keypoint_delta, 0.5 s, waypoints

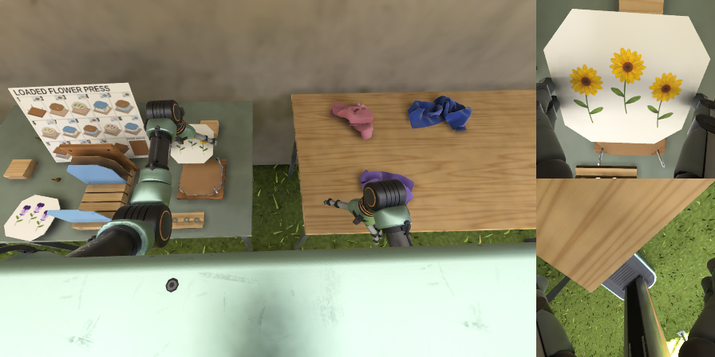R 276 708 194, 1 100 0, 77 -1 -64, 126, tips 0 -98 130, 12 96 133, -12 96 132. L -292 682 491, -1 97 25, 100 0 1, 126, tips 0 87 138, 12 -86 139, -12 -86 139. Base. Camera 803, 0 89 45, 100 0 0

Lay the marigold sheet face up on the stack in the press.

R500500500i500501499m500501499 L519516519500499501500499501t500488506i500509504m500508504 B500500500
